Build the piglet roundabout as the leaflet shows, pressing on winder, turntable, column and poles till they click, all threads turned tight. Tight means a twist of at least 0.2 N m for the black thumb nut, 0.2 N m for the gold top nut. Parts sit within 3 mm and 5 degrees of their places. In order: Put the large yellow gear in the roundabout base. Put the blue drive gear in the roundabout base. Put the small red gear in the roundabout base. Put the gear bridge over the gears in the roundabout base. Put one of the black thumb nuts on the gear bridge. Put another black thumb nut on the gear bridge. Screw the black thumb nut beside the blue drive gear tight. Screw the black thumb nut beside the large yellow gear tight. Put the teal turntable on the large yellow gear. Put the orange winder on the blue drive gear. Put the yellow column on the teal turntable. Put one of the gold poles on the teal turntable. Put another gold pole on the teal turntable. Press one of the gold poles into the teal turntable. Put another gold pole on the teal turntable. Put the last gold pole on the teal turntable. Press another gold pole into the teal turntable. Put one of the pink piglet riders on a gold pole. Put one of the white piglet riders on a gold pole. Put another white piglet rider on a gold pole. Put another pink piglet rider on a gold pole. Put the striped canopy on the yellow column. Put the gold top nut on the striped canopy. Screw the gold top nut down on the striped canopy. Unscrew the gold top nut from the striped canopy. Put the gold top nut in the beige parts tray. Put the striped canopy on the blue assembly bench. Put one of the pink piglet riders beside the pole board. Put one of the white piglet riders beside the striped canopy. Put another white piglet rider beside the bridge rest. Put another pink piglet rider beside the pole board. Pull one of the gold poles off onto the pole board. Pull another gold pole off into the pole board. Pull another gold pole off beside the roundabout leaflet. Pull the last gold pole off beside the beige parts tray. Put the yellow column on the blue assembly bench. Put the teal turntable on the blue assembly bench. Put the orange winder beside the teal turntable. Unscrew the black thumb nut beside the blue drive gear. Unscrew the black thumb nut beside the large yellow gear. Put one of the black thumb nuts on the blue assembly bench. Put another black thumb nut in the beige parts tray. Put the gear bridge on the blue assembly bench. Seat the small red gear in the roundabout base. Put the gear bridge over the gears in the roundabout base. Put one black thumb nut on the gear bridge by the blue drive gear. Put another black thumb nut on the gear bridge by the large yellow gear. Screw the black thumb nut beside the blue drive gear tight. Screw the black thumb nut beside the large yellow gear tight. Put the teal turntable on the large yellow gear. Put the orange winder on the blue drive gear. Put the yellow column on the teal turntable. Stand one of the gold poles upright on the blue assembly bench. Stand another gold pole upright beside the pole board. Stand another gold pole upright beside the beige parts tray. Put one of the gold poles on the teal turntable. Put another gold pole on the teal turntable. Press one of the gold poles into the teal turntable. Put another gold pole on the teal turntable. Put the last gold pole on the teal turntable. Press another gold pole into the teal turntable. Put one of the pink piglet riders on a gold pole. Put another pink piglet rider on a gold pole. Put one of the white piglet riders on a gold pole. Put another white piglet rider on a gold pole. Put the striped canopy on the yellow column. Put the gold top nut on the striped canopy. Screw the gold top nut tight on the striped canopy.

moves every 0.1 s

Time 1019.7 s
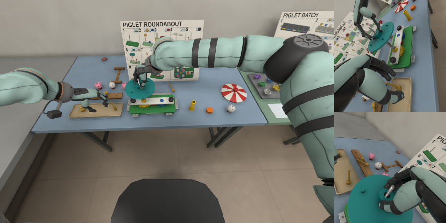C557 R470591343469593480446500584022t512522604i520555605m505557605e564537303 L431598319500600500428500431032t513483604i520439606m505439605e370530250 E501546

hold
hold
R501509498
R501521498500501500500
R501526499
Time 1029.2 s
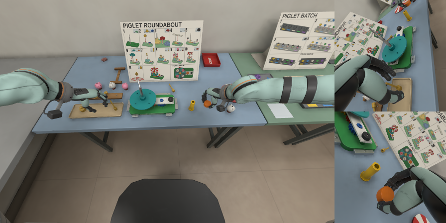C557 R545612335500600500456500590027t513519604i520558605m506559605e615537277 L431599319500600500428500431032t513483604i520439606m505439605e369530250 E501546

R461473506500505500500
R457481507500505500500
R455490507500506500500
R453498507500506500500
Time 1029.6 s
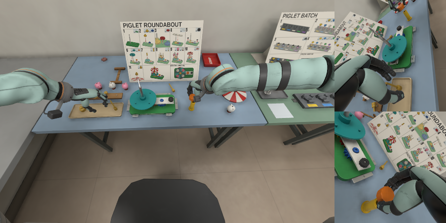C557 R526605338500600500464500593027t513519604i520558605m506559605e602535288 L431599319500600500428500431032t513483604i520439606m505439605e369530250 E501546

R453503507500505500500e455505528
R453504507501505500500
R453504507501505500500
R454504507501505501500
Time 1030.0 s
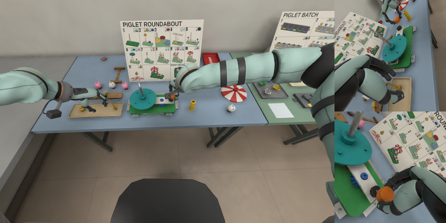C557 R505607341500600499472501596027t513519604i520558605m506559605e583537299 L431598319500600500428500431032t513483604i520439606m505439605e370530250 E501546

R456505506501505501500
R468509504501504500500
R481511502501502500500
R492507501
